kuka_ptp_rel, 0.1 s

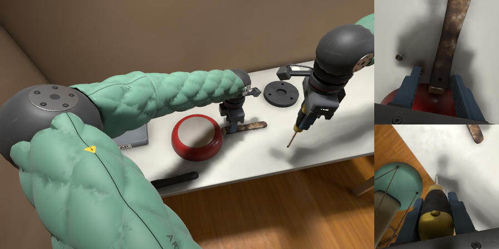R joints 95 44 -91 131 -86 90 -145, 557 -99 243, 0 0 -100, 79 -61 0, 33. L joints 102 19 -123 99 97 -59 -33, 750 -17 45, 0 0 -100, -95 30 0, 44. Torso joints 733. Base. Camera 371 284 716, 56 -19 -81, -44 -89 -10

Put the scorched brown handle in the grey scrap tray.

R: PTP_REL {A1 0.05, A2 0.03, A3 0.04, A4 0.02, A5 0.07, A6 0.02, A7 -0.01}
R: GRIP(0.0)
L: PTP_REL {A1 0.03, A2 -0.37, A3 -0.80, A4 -0.03, A5 0.00, A6 0.83, A7 0.20}
